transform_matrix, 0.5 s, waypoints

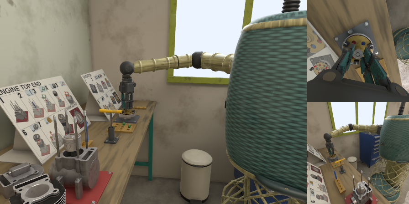R 794 -288 92, 0 2 -100, -91 41 1, 27. Base. Camera 164 753 422, 39 -89 -24, -92 -40 2
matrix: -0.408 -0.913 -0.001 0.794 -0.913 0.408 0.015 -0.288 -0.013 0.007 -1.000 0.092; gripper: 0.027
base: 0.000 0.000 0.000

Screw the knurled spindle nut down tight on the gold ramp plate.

matrix: -0.178 -0.984 -0.004 0.794 -0.984 0.178 0.016 -0.288 -0.015 0.007 -1.000 0.092; gripper: 0.042
base: 0.000 0.000 0.001
